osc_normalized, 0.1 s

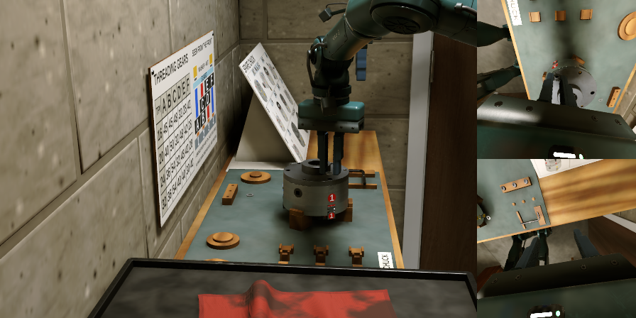R 376 -341 241, -1 1 -100, 2 -100 -1, 66. L 433 46 133, 0 1 -100, 97 -25 -1, 14. Base. Camera 406 1196 505, 16 -94 -30, -99 -16 -3

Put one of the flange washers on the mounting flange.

[0.000, 0.000, 0.000, 0.000, 0.000, 0.000, -0.19, -0.002, -0.010, -0.020, 0.000, 0.000, 0.000, 0.99, 0.000, 0.000, 0.000]
